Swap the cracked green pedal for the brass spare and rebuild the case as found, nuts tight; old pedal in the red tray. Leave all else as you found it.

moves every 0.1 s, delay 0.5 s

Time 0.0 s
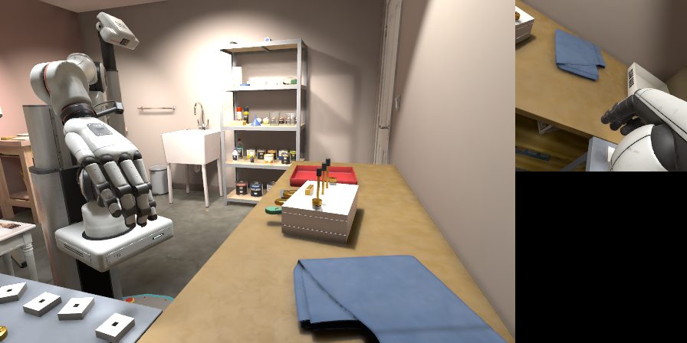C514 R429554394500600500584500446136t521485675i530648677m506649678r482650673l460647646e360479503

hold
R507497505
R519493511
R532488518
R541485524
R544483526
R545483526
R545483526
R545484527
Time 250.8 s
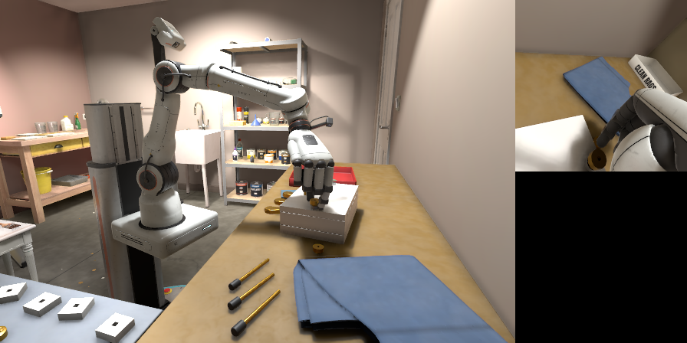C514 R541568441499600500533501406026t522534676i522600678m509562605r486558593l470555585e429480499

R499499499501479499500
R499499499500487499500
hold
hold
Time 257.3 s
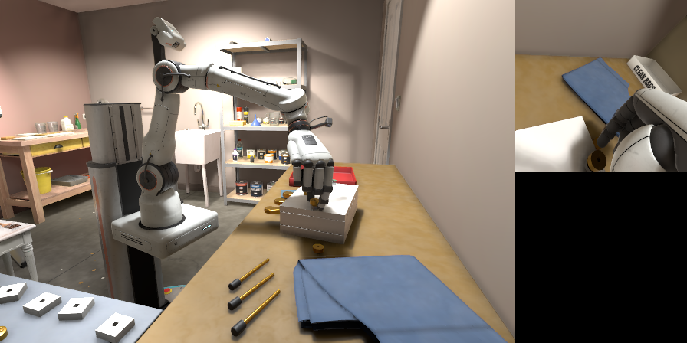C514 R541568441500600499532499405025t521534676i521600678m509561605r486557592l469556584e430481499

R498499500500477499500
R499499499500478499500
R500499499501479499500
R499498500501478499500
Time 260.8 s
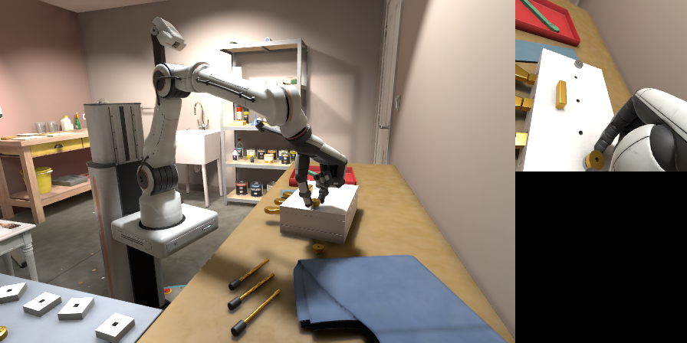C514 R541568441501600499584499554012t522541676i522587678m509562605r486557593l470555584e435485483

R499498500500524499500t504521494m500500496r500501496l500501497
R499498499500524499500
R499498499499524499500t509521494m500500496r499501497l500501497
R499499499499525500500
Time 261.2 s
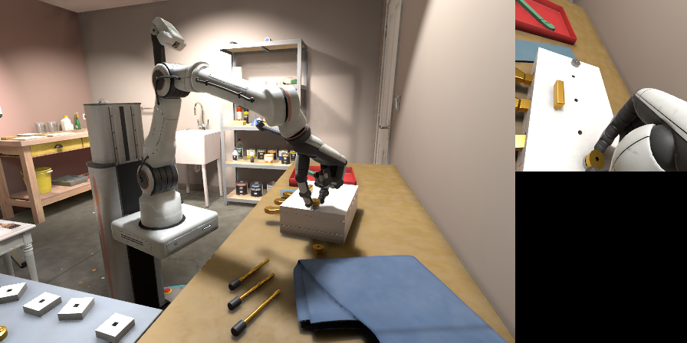C514 R541568441501600499588500547010t521543676i522586677m509562598r486557587l470557579e434484484

R499499499499524500500m500501497r499502498l500501498
R499499500499524500500
R499499500499523500500
R498499499500523500500t511521495i502482494m500501499r500502499
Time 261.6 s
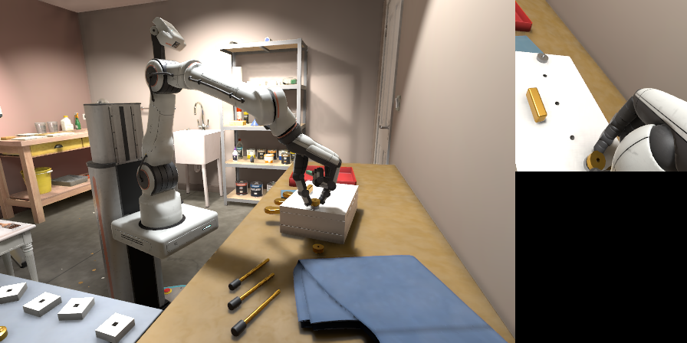C514 R541568441501600500599499513009t516543676i523585677m510562593r486558583l470558575e426480491

R498498499500523500500
R498499500500523500500t513521494
R498499500499524500500
R498499499499521500500t515521494
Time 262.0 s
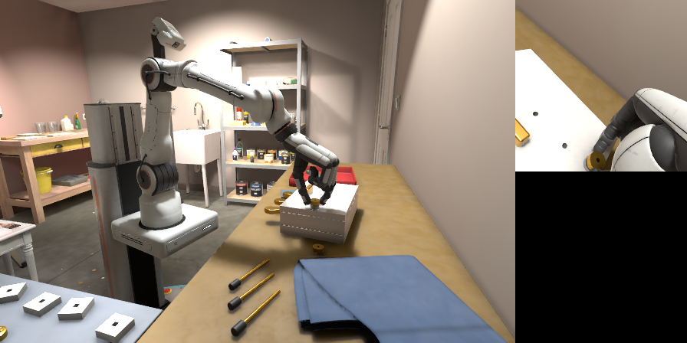C514 R541568441501600500597499476009t516543675i523585677m510563590r485559580l469559573e421479497

R499499500500491500500
hold
Rt516521494i502483494
hold
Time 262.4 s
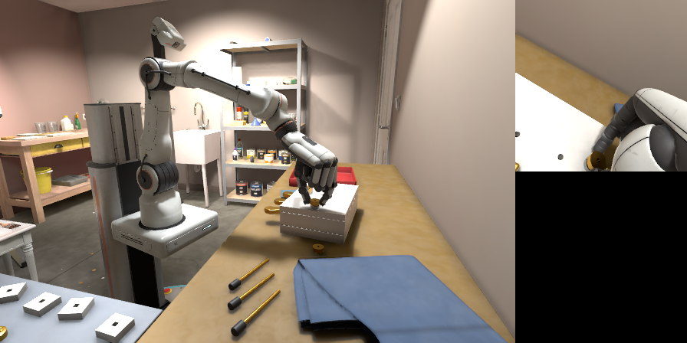C514 R541568441502600500584499446009t515544676i523585677m510564589r486561580l469559572e419478499

hold
Rt507511497i501491497
Rt499500500i500499500
Rt500499500i500501500
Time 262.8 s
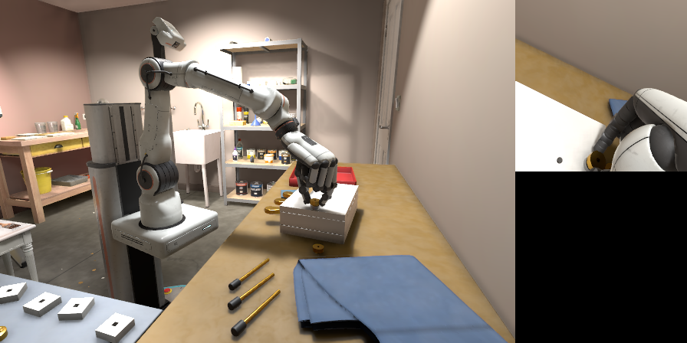C514 R541567441501600500583499444010t517544676i523585677m510564589r486561580l469559572e419478499

Rt501499500i500501500
Rt502498500i500502500
Rt502498500i500502500
Rt503493500i499510500m500499506r500497504l501498504
Rt503495500r500496505l500498504
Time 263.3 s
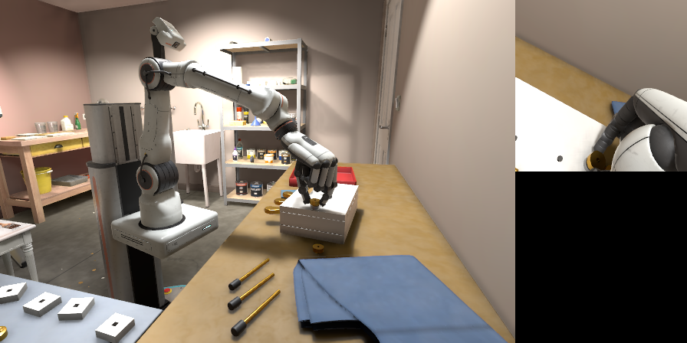C514 R541567441502600500584498445012t516542676i523586678m510564589r486561580l469559572e419478499

Rm499498511r500498508l501497505
Rt502499500m499500506r500499505l501499506
R499493499m499501506
R498482497t501500501m500500503r500500503l500500504
R497481486m500500503r500500503
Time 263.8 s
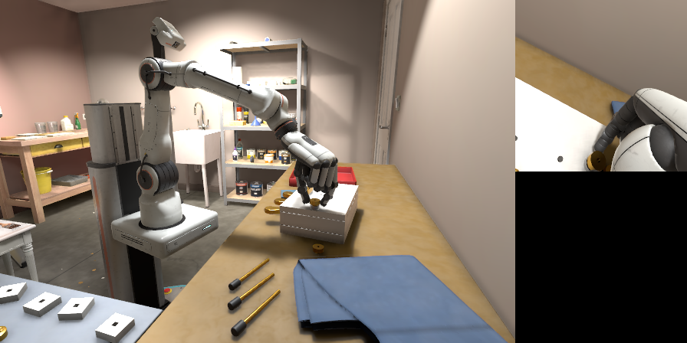C514 R541567441502600500583498445017t518539676i522591678m510563590r486560581l469558573e419478499

R496492467m500500503r500500503l500500503
R495510456501500501500m500500503r500500503l501500502
R494525457m500500503r500500503l501500502
R495535467
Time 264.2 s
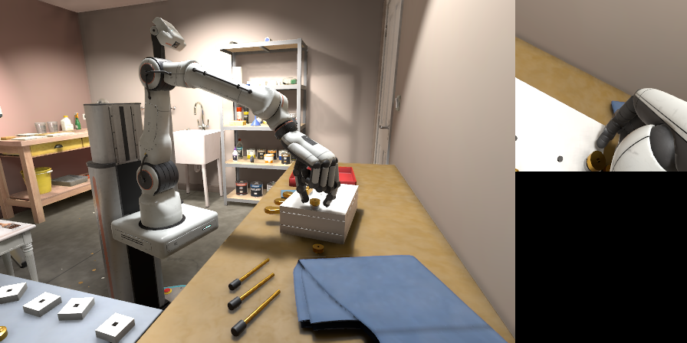C514 R541567441502600500583499445024t521535676i522598678m509562600r486557588l470556580e419478499

R497541478
R498538489
R498529496
R499517500
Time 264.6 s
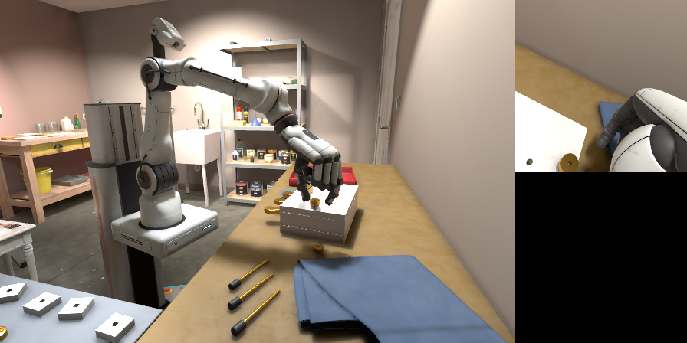C514 R540564429501600500583499445024t521535677i522598678m509562603r486557592l469556584e422479496

R499507501499500500500
R499501501
hold
hold
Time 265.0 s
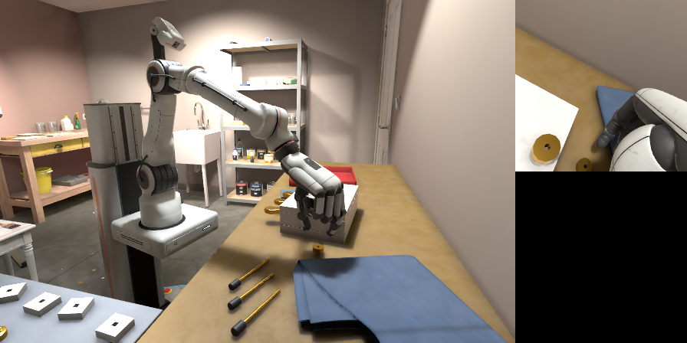C514 R538580419500600501583500445023t521535677i522598678m509562605r486557594l470556585e429481489

R499505500
R500511500
R500513500
R499510500
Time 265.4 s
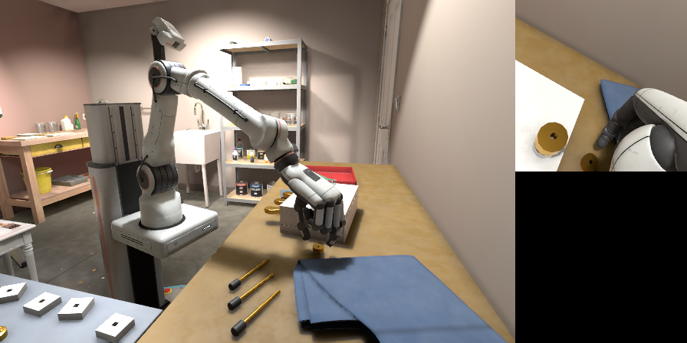C514 R538585418500600500583500445023t521535677i522598678m509562605r486557594l470556585e430482488

R499506500
hold
R499499501
hold
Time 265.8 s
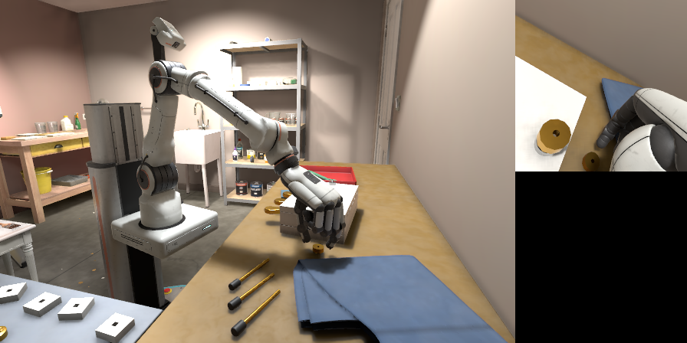C514 R539587418500600500583500445023t521535677i522598678m509562605r486557594l470556585e431482488

Rt500504500i499498500
Rt500506500i499496500
Rt500506500i500496500
Rt500505500i500495500
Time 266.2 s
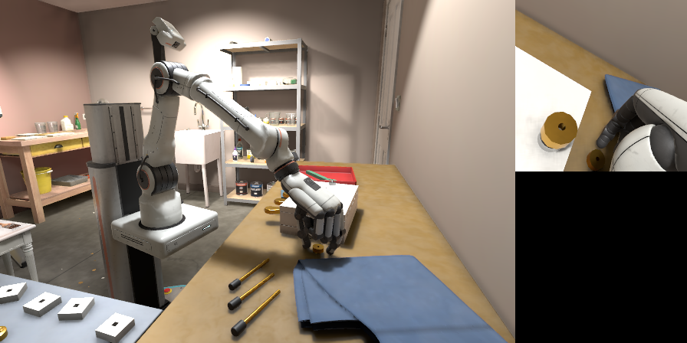C514 R539590418500600500583500445023t521535677i522598678m509562605r486557594l470556585e432483487

Rt500505500i500495500
Rt500505500i500495500
Rt500505500i500495500
Rt500500499i500498500
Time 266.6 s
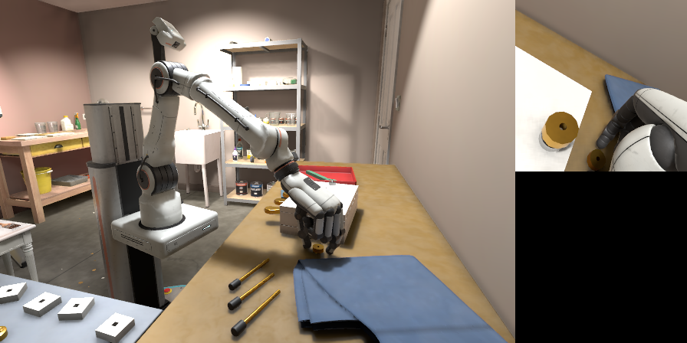C514 R539590418501600500583500445020t521539677i521597678m509562605r486557594l470556585e432483487

Rt500505498i500495498m500500499r500500499l500500499
Rt501510497i501490497m500500496r500500496l501500496
Rt501515496i502487496m500499495
Rm500500495r500500496l501501496
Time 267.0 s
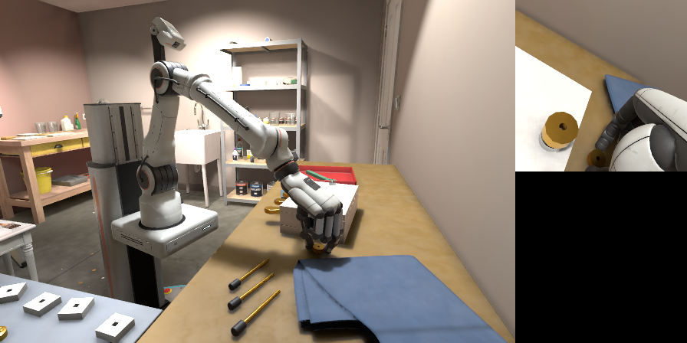C514 R539590418501600500583500445011t521545677i522592678m509562605r486557594l470556585e432483487

Rm500500495r500500496l501501496
Rm500500496r500500496
Rm500500496r500501496l500501497
R499497500m500500496r500501496l500501497
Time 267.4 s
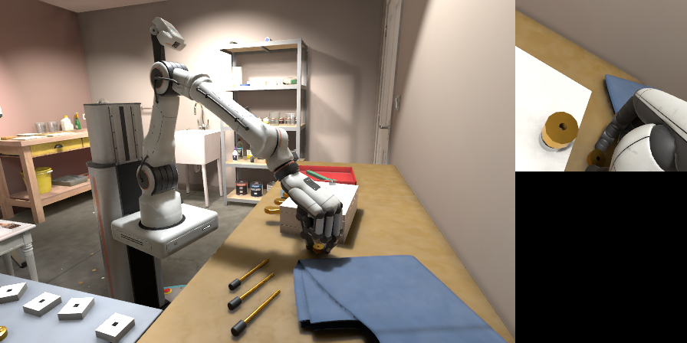C514 R539590418501600500583500445009t521545676i522590678m509562604r486557592l470556584e432483487

R499487500
R500474501t502513497m500500496r499501496l500501497
R500462504500498500500
R502455509500496500500m500501497r499501497l500501497
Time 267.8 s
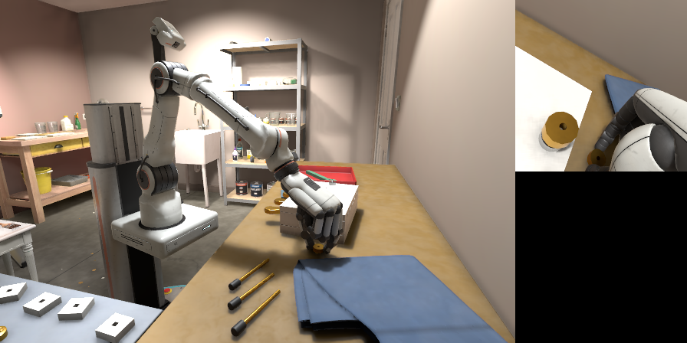C514 R539591418501600500583500445008t521546676i522589678m509562597r486557587l470557578e432483487

R505453517500492500500t502513496m500501497r500502498l500501498
R508457526500489500500
R511469535500486500500
R513479540500483501500
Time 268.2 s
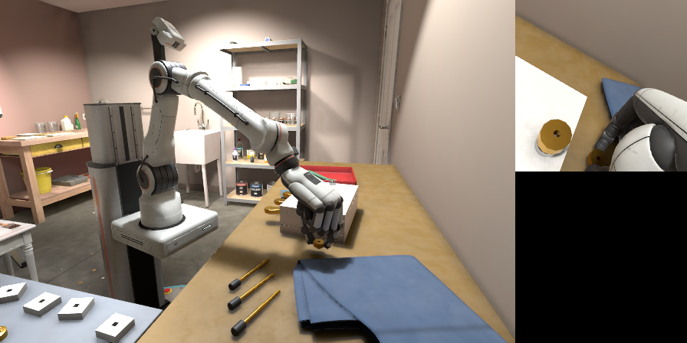C514 R539585418501600500583499445008t521547676i522589678m509562593r486558583l470558575e430482488

R514489541501481500500
R514496542501481500500
R514499542501482500500
R514499543501482500500
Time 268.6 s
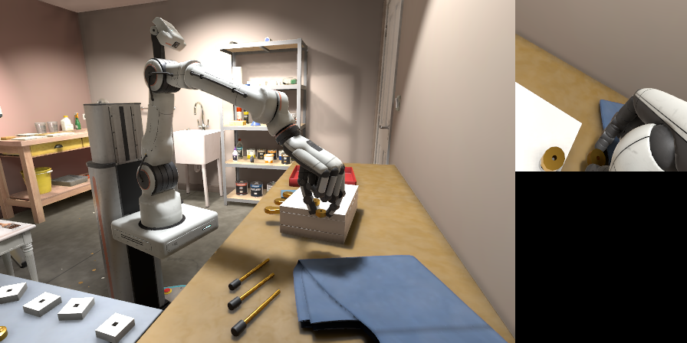C514 R541566425501600499589499454008t521547676i522590678m509563589r486560579l469559572e425480493

R514499542501481500500
R514499542502481500500
R514499542502482499500
R514500542502482499500
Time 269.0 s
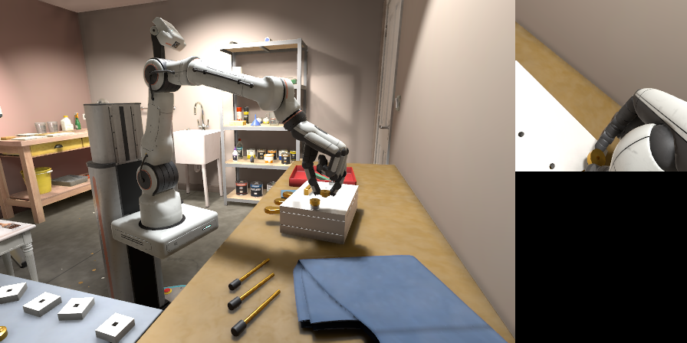C514 R547560443500600499598499479008t521547676i522590678m509563589r486560579l469560572e424480495

R513500542501482500500
R513499541501482500500
R514499542501482500500
R514499540501482499500
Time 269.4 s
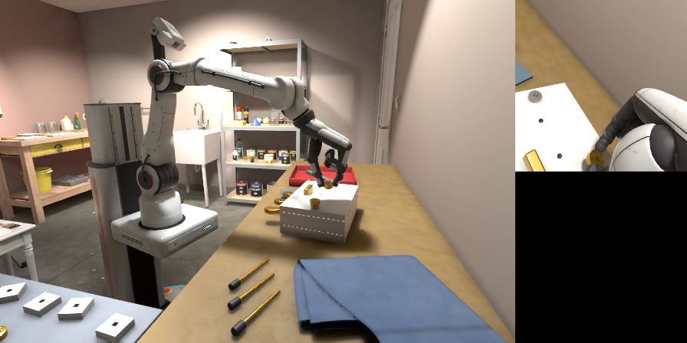C514 R554560461500600499600500507008t522547676i522590678m509563589r486560579l469560572e428480496

R512500538501483499500
R509501532502486500500
R506506520502492500500
R502510508501497500500
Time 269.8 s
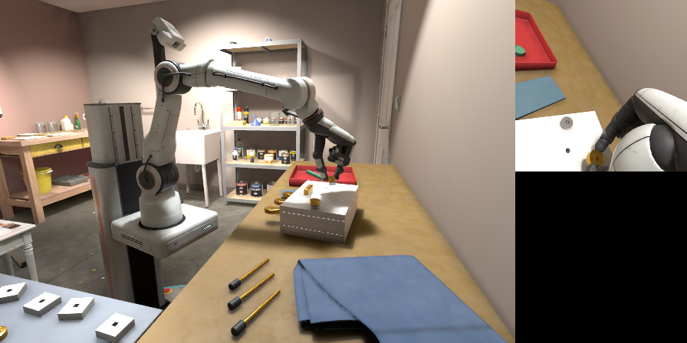C514 R560560480500600499594500534008t522547676i522590678m510563589r486560579l469560572e433482496

R499508502
R499502500501500499500
hold
hold
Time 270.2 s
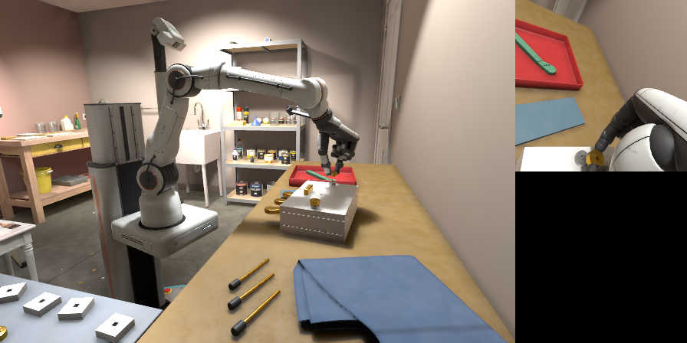C514 R566560496500600499583500556008t522547676i522590678m510563589r486560579l469560572e441484497

hold
R498499499
hold
R496500498
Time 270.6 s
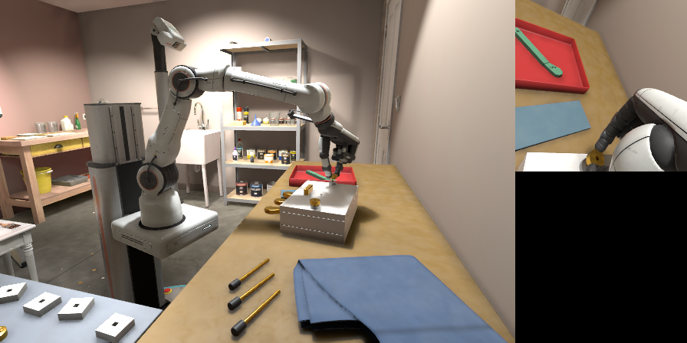C514 R567563499500600500581500559008t522547676i522590678m510563589r486560579l469560572e443485497

R496502498
R497504498
R498505499
R499505500
R499502500
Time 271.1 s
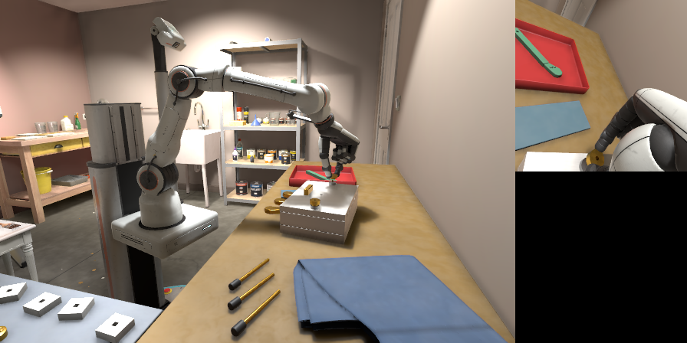C514 R567563498501600500581500559008t522547676i522590678m509563589r486560579l469560572e443485497

R498498500
hold
R499499500
hold
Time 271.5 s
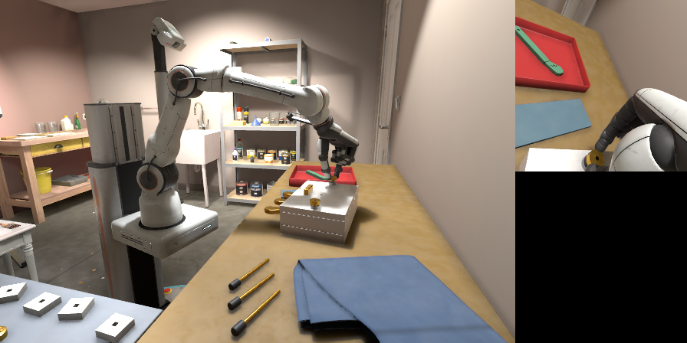C514 R566565498501600500581499559008t522547676i522590678m510563589r486560579l469560572e442485497

hold
hold
R499499500500511500500
R499499500500523500500
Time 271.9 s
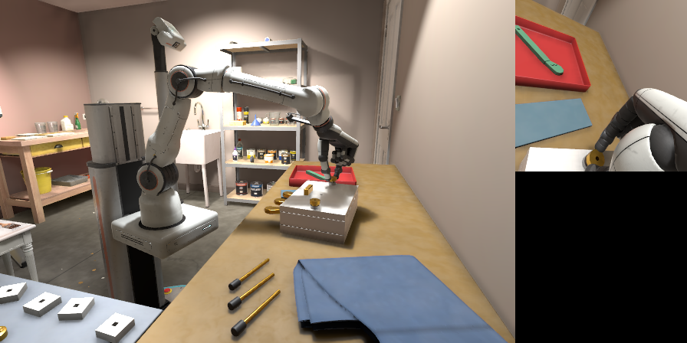C514 R566566498501600500581499558009t522546676i522589677m510563589r486560579l469560572e442485497

R498499500500527500500
R498499500499527500500
R498499499499526500500
R498499499499525499500
R498499499499524499500
R498499499499524500500
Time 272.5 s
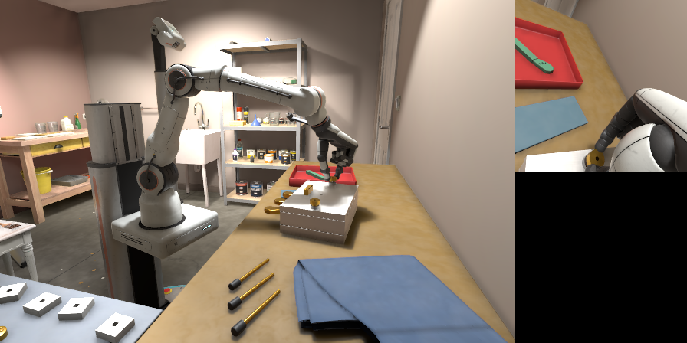C514 R566566498500600500590500544009t522546676i522589677m510563589r486560579l469560572e439483498

R499499499499524500500
R498499499499525500500
R498499499499525500500
R499499499499526500500
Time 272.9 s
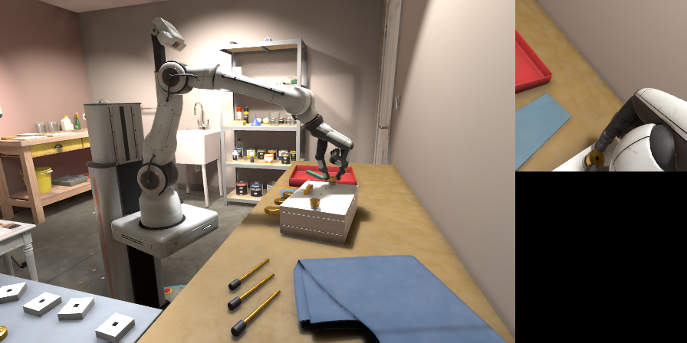C514 R566566498500600501600500506009t522546676i522589677m510563589r486560579l469560572e433481502

R499499499499528500500
R498499499498536501500
R498499499498542501500t499512497m500501500r499501500
R498500499499544501500
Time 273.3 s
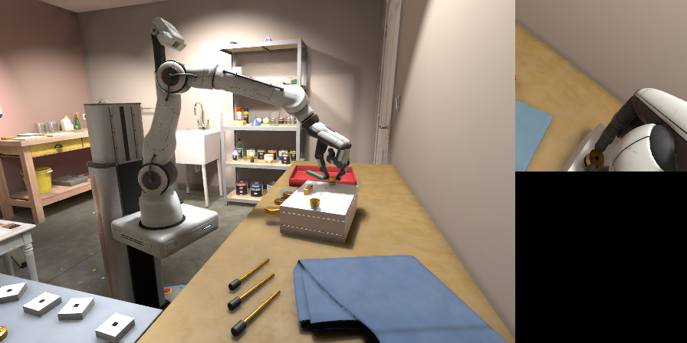C514 R566566498501600501595500470008t522547676i522590678m510563589r486560579l469560572e431481504

R498499499499544501500
R498500499499537501500
R497500499500520501500
hold
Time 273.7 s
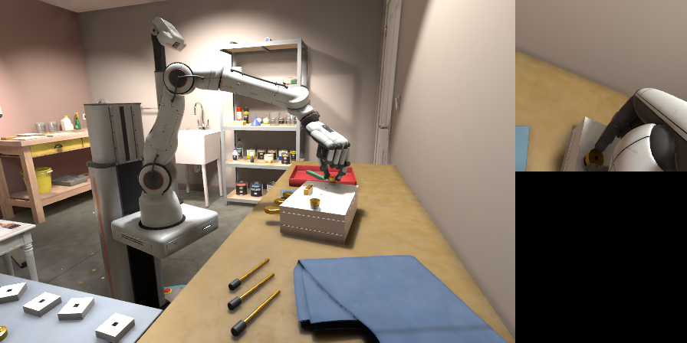C514 R566566498501600501572500430008t523547676i522589678m509563589r486560579l469560572e437482508

Rt499514496
hold
R498499500500500500500
hold
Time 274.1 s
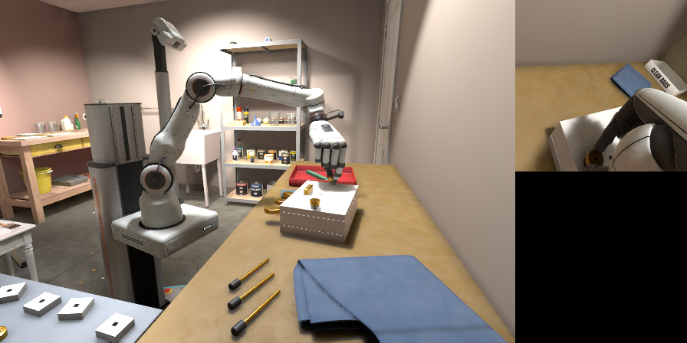C514 R566566498502600500517499402010t523545677i522588677m510564589r485561579l469560572e452490512

hold
R498499499
R499499500500500500500
hold
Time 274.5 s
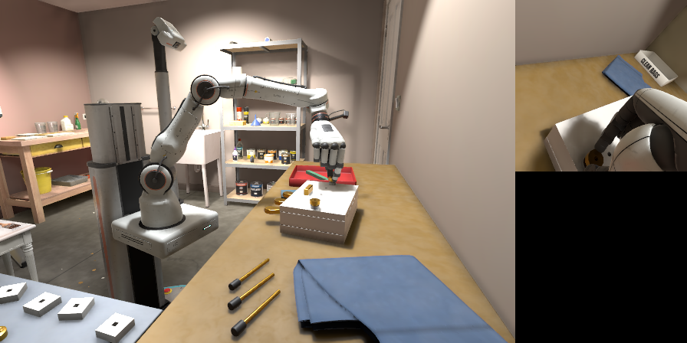C514 R566566498502600500511500401010t522545677i522588677m510564589r485561579l469560572e454491513

hold
hold
R499499500500500500500
hold
hold
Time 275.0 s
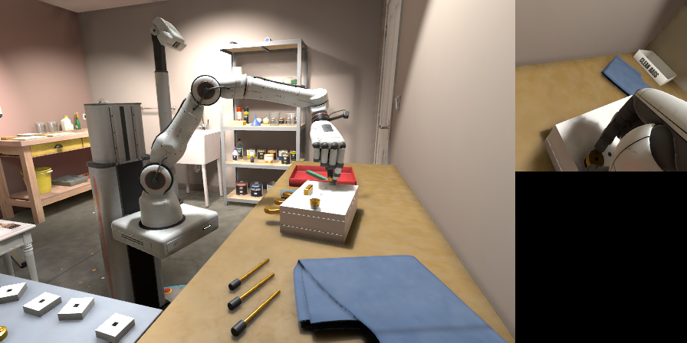C514 R566566498502600499510499401009t521546677i522589677m510564589r485561579l469560572e455491513

hold
Rt501512496i501490497r501501500l499500500
Rt500506499i500495499r501500500
Rt500499500i499500500
Ri500501500
Rt500498500i500501500
Rt500498500i500502500
Rt500496500i500504500r499500500l501500500
Rt500490500i500509500m500498507r499500504l501500502
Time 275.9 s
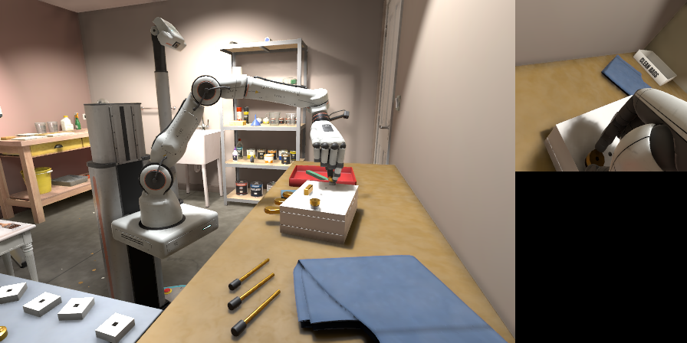C514 R567566498502600499510499401011t521545677i521590678m510564589r486561580l467559572e455492513

Ri500507500m500499506r499498505l502497507
Ri500504500m499499508r500497510l502497509
Rm499500509r500499506l501498505
R492500506501499501500m500500504r500500505l500500502
R484502516501498502500m500500503r500500503l500500502
R482502520m500500503r500500503
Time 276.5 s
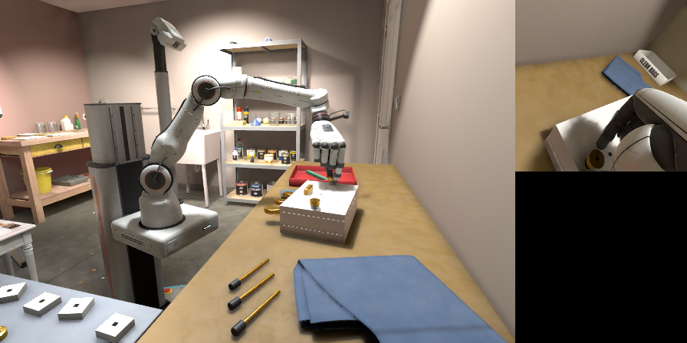C514 R567566498502600499510499401021t521537677i522597678m510563593r486560582l468559573e455492513

R486501518i500497500m500500503r500500503l501500502
R494501517i500494500m500500503r500499502l501500502
R500500517i501493500m500500503
R506500516i501492499r500499501l501499502
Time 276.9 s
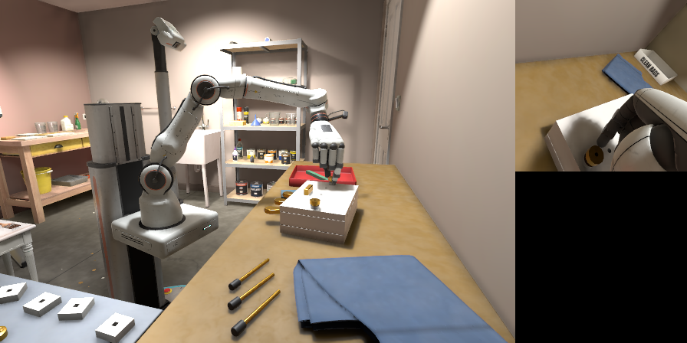C514 R565566500501600500511500401026t521534677i522600678m509562600r486558590l469557580e454491513

R512500513i501493499
R515500506
R516499500i500501500
R515499494i500502500
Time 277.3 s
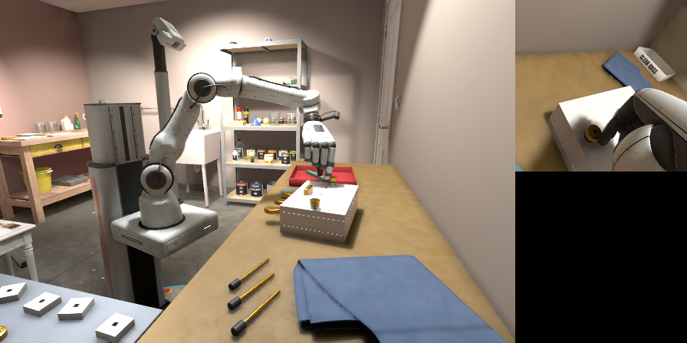C514 R560567508501600500512500401028t521533677i520603679m509562604r486558593l469556583e451489515

R512499488i500503500
R507499484
R501499482
R494499483
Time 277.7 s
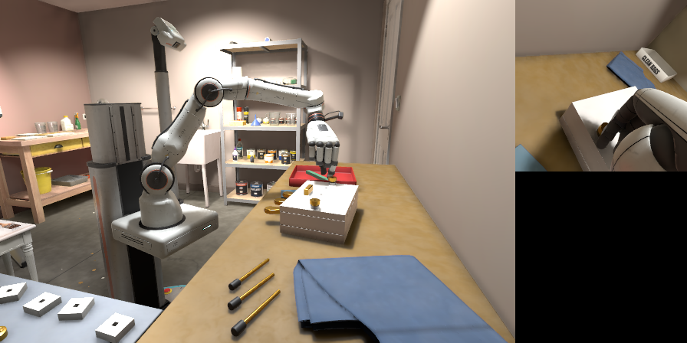C514 R566567512500600500512500401024t521533677i522596678m509562605r486557594l470555585e456493518

R488499485i498504501
R482499490i497506501
R478499495
R480499503i498500500
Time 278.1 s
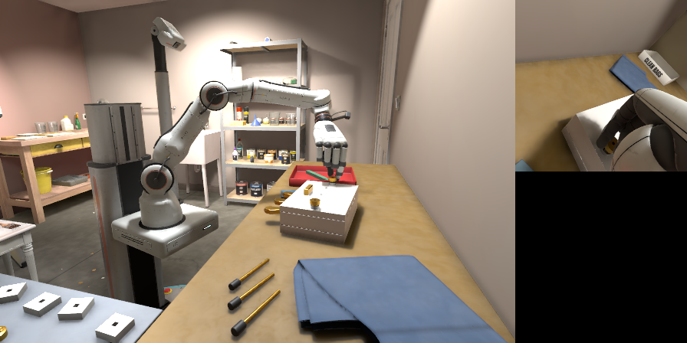C514 R571567507500600500512500401025t521533677i522597677m509562606r486557594l470555585e461496517

R483500509i499497500
R487500514i500495500
R492500517i500493499
R499499518i501491499
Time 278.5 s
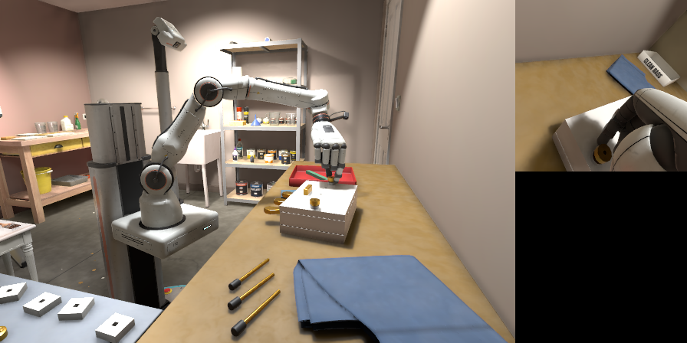C514 R566567502500600500513500401028t521533677i521603679m509562606r486557594l470555585e456493514

R505499518i502489499
R513499515i502489498
R516500508i501495499
R516500501i500499500
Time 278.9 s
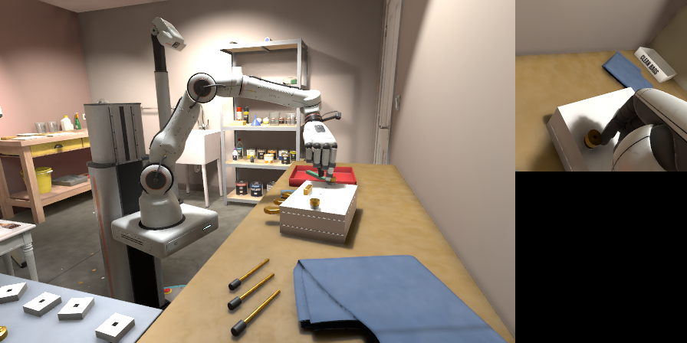C514 R560567506501600500512500401030t521533677i519606679m509562606r486557594l470555585e451489515

R515499494i500503501
R512499488i500504501
R507499484i500503500
R500499483
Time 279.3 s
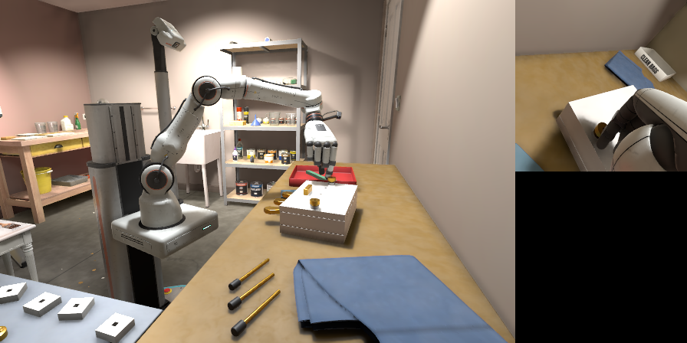C514 R564567512500600500512500401024t521533677i521595677m509562605r486557594l470555585e454492517

R494499484
R489498487
R484498490
R480499496i498500500
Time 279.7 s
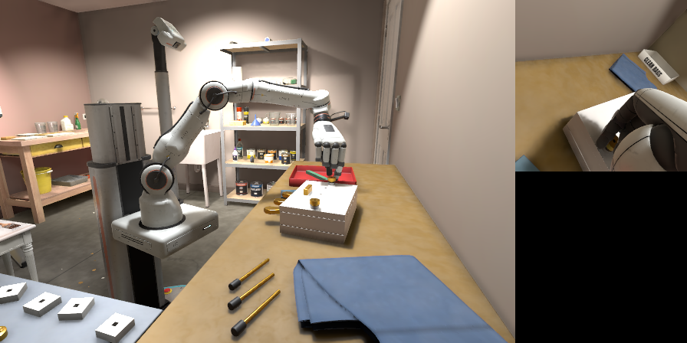C514 R570567509500600500512500401025t521533677i522598678m509562606r486557594l470555585e460496518

R479499503
R483499510
R487499514i500494499
R493500517i500492499
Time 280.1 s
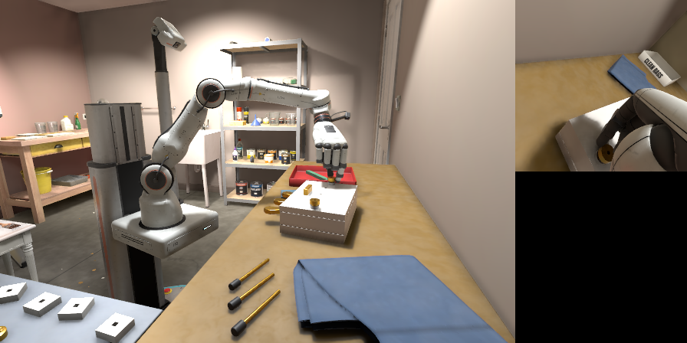C514 R568567503500600500513500401027t521533677i522601678m509562606r486557594l470555585e458494515

R499500519i501490499
R506499518i502490499
R512499515i502490499
R516500508i501495499
